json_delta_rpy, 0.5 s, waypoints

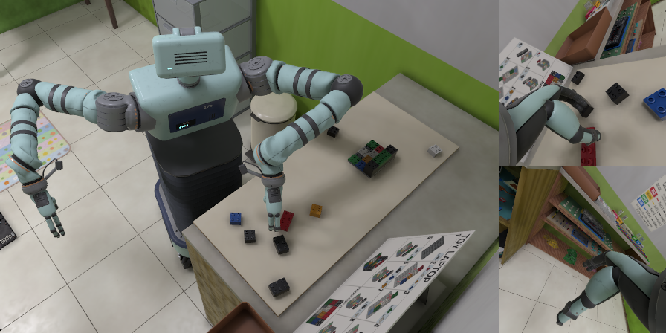R 264 -499 823, 0 0 -100, 100 0 0, 81, tips 13 -10 103, 18 89 104, 3 90 105. L 549 73 885, -1 0 -100, -97 23 1, 47, tips 12 -10 105, 20 -69 105, 6 -69 106. Base. Camera 1049 -216 1892, -55 24 -80, 41 91 0

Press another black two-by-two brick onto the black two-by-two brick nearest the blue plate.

{"right": {"position": {"x": -0.1, "y": -0.4, "z": -0.4}, "rotation": {"roll": 0.1, "pitch": 0.0, "yaw": 0.0}}, "left": {"position": {"x": 11.0, "y": -71.7, "z": -15.5}, "rotation": {"roll": -0.2, "pitch": -0.1, "yaw": -6.0}, "grip": 0.59, "thumb": {"thumb_x": 0.1, "thumb_y": 0.3, "thumb_z": 0.0}, "index": {"index_x": 0.0, "index_y": -0.2, "index_z": 0.0}, "middle": {"middle_x": 0.0, "middle_y": -0.2, "middle_z": 0.0}}, "base": {"forward": 0.1, "left": -0.2, "turn_left": 0.0}}
